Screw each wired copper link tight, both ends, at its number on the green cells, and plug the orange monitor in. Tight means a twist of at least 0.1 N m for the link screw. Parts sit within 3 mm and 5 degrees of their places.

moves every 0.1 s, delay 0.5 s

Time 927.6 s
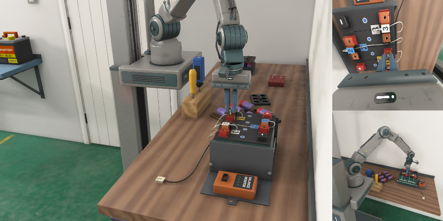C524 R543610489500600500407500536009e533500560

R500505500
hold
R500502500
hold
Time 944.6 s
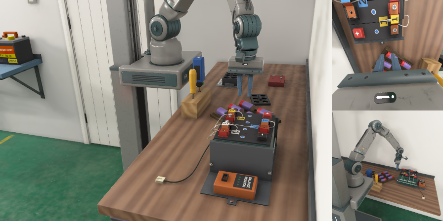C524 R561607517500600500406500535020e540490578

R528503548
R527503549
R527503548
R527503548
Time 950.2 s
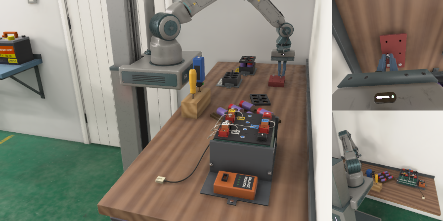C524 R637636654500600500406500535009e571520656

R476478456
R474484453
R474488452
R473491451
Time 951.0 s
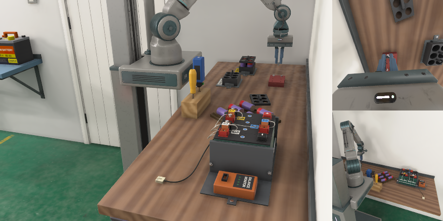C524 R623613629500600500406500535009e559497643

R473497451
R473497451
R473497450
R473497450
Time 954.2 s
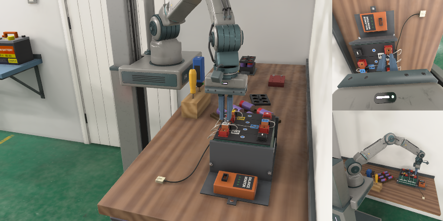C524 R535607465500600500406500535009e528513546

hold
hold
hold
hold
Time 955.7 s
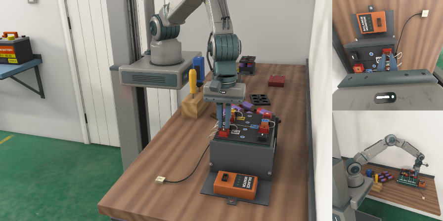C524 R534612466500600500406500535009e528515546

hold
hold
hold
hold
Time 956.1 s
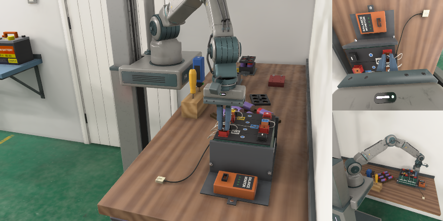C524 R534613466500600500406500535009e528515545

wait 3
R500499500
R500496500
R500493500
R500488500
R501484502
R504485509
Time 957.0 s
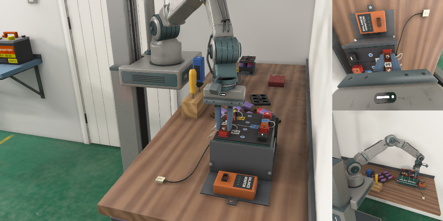C524 R534614466500600500406500535020e528515545

R508489517
R514492527
R518496536
R521499543
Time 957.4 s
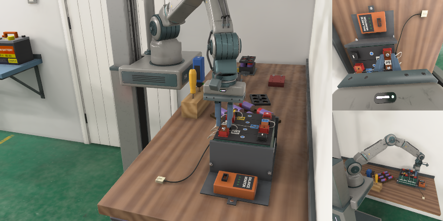C524 R534610466500600500406500535020e528514546

R523501547
R524502549501500500500
R524502550
R524503550
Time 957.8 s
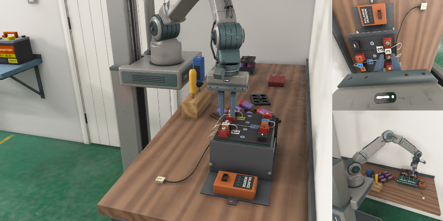C524 R540606477500600499406500535020e531504555

R524503550
R524503549
R524503549
R524503550
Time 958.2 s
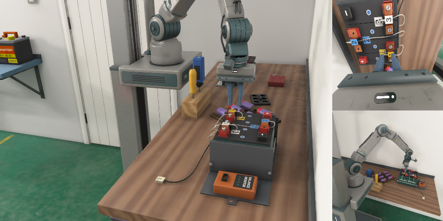C524 R548606496500600500406500535020e535497565

R524503550
R524503549
R525503549
R525503549
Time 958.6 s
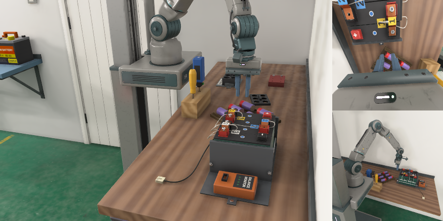C524 R560608520500600500406500535020e540488581

R524503549
R524503549
R524503549
R524503550
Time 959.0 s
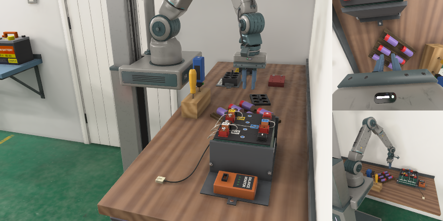C524 R569609539500600500406500535020e542485590

R524503550
R524503549
R524503549
R525502549
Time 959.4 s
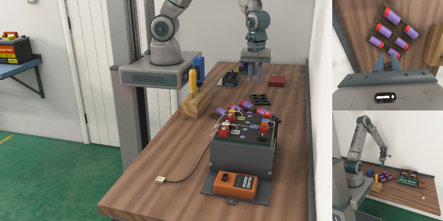C524 R580610560499600500406500535020e544483602

R525502549
R524503549501500499500
R524503549e507507530
R524503549e507509531
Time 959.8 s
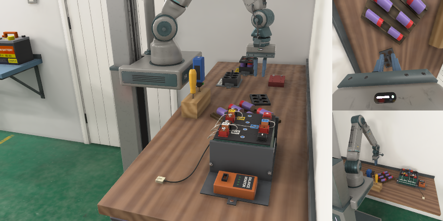C524 R590611582499600500406499535020e547483614

R524503550e507510529
R524503549e506511527
R524503549e506513526
R525503549
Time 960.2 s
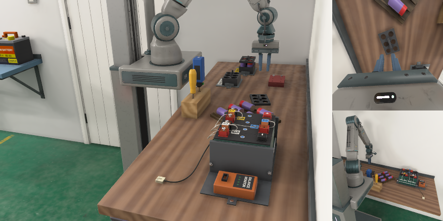C524 R600613603500600500406500535020e550485626

R524504549
R524506549
R524508549
R523512548
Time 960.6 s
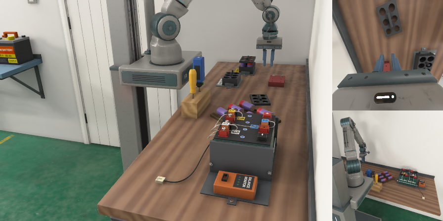C524 R610614624500600500406500535020e553489639

R522516545
R519522537
R514527528
R508529517
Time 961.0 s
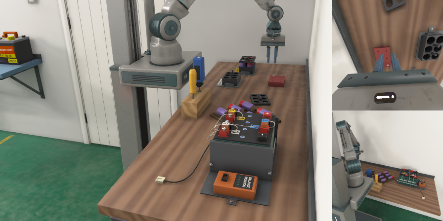C524 R621616646499600500406499535020e556497651

R503526507
R501519501
R500512499
R500506500
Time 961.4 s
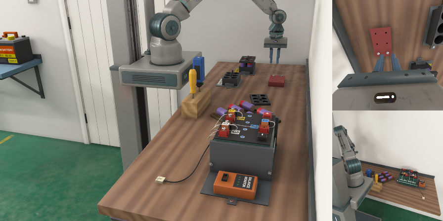C524 R629624664499600500406499535020e561508661

hold
hold
hold
hold
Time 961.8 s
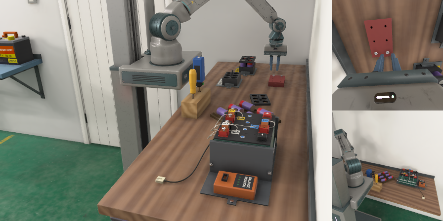C524 R631634667500600500406499535020e565517663

R499503499
R499506499
R499509500
R500510500499500500500
R500509500
R500506500
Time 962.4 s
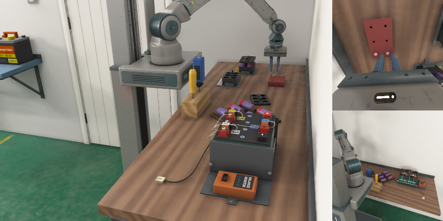C524 R631635667500600500406500535020e565518663

R500504500
R500503500
hold
hold
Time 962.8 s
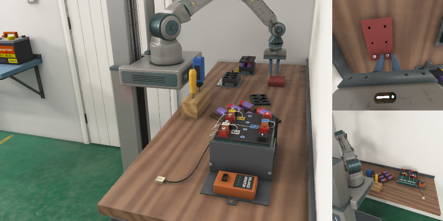C524 R631639667500600500406500535020e566520664

hold
R500500499500500500480
hold
hold
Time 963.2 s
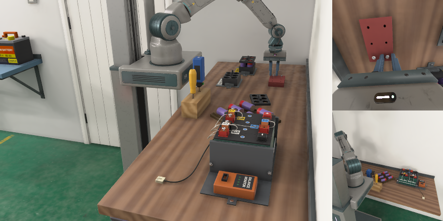C524 R631641667500600500406500535020e567521664

hold
hold
hold
R500496500
R500491500
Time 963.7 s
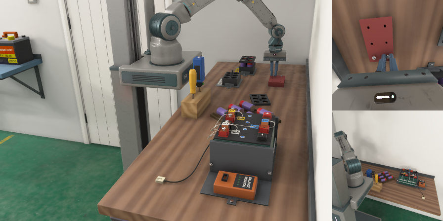C524 R631641667500600500406500535009e567521664

R500485500
R499481500
R498473497
R496467491
R494464480
R490466469
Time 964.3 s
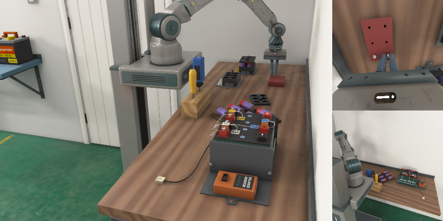C524 R631639667500600499406500535009e566520664

R486471459
R484476453
R483482450
R483487449
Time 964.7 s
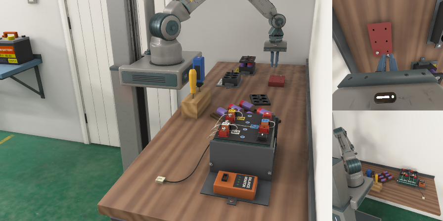C524 R630626664500600500406500535009e562512663

R482491449
R482493448
R482494448
R482495448
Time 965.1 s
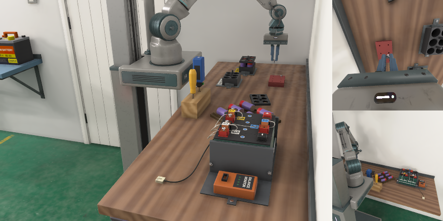C524 R624614646500600500406500535009e557500654

R482496448
R482497448
R483497448
R482497447
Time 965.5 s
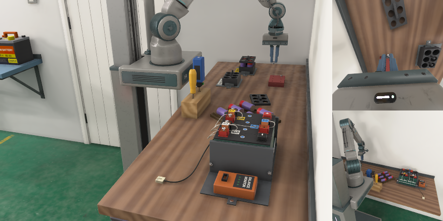C524 R616610624500600500406500535009e554492642

R482497447
R482496448
R482496448
R482497448
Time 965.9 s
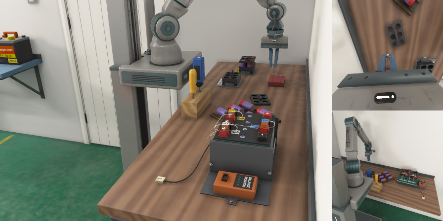C524 R608609599500600500406500535009e552487627

R482497448
R483497448
R483496447
R482496447
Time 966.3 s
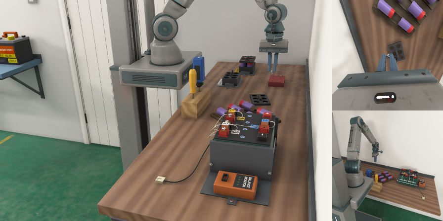C524 R600607576500600500406500535009e551486615

R482497448
R482497448
R482496448
R482496448
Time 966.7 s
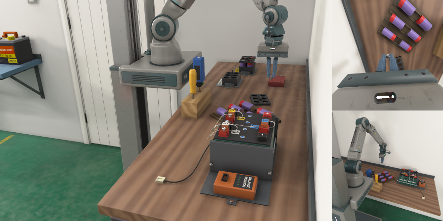C524 R594606556500600500406500535009e550487606

R483497448
R483497448499501501500
R482497448
R482497448
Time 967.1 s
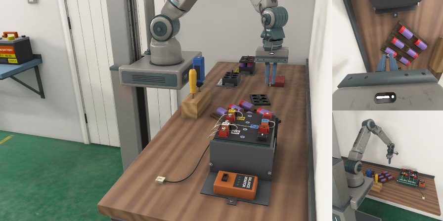C524 R585604531500600500406500535009e549491590

R482498448
R483499450
R485502457
R488506465
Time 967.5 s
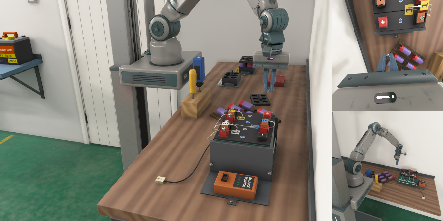C524 R579603511500600500407500536009e548495580

R493511476
R496513486
R498510495
R499506499
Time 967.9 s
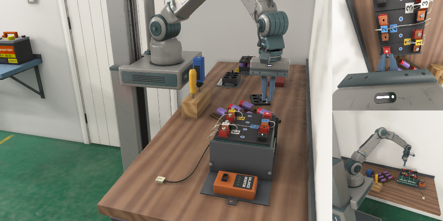C524 R570603487500600500407500536009e545507563

R500504500
hold
R500501500
hold
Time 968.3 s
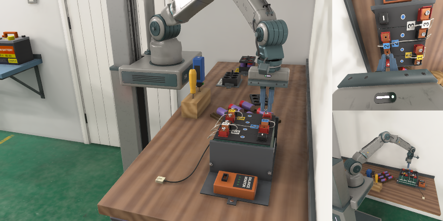C524 R568607480500600500407500536009e544512557

hold
hold
hold
R501502501
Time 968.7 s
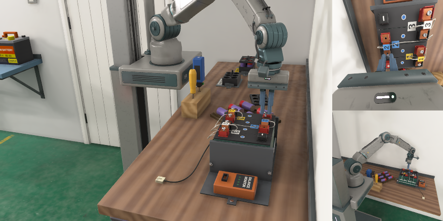C524 R568609479500600499407500536009e544513556

R501504501
R501505501
R501505501
R501505501
R501505500
R500505500
R500505500
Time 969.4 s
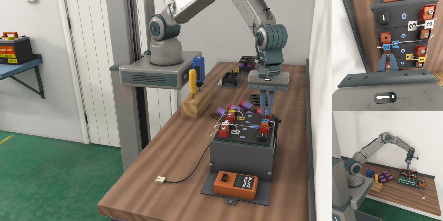C524 R568610480500600499407500536009e544514556

R500506500
R500508500
hold
hold
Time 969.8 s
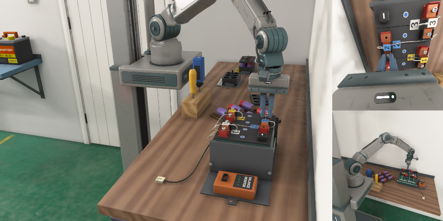C524 R569612480500600499407500536009e545515556

R500505500
R500502500
R500498500
R499494500
R499492500
R500494500
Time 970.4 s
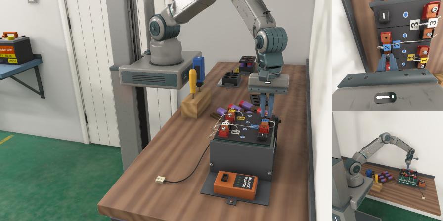C524 R569612480500600499407500536009e545515556

hold
hold
hold
hold
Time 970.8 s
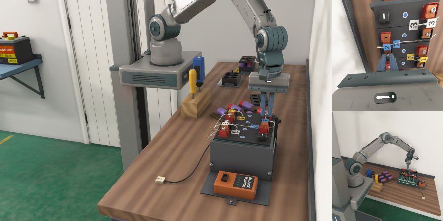C524 R569610480500600499407500536009e545514556

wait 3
R499502500
R499504500
R500506500
R500506500
R500505500
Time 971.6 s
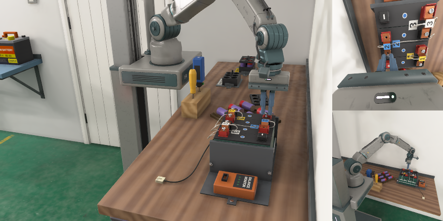C524 R569609480500600499407500536009e544513557

R500505500e504504500
R500505500
R500504500
hold
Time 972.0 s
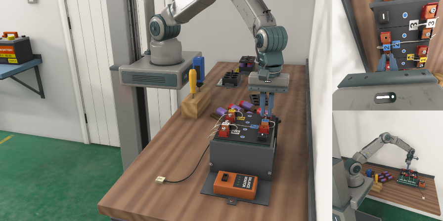C524 R569611480500600499407500536009e545514556

hold
R500501501501499500511
hold
R500501500500500500500
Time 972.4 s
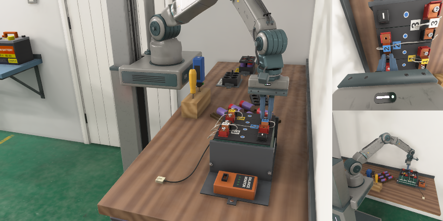C524 R569613480500600499407500536009e546516556

hold
hold
hold
hold
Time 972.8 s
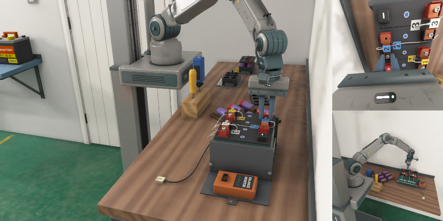C524 R569614480500600500406500535020e546516556

hold
R500498500
R500495500
R500490500
R500486501
R502485505
R505487513
R509490523
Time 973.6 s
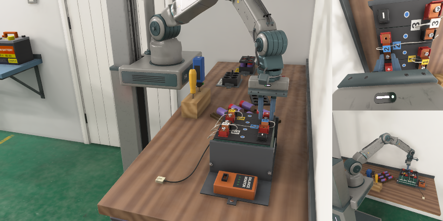C524 R569614480500600500406500535020e546516556

R512494532
R515497541
R518500547
R520502550
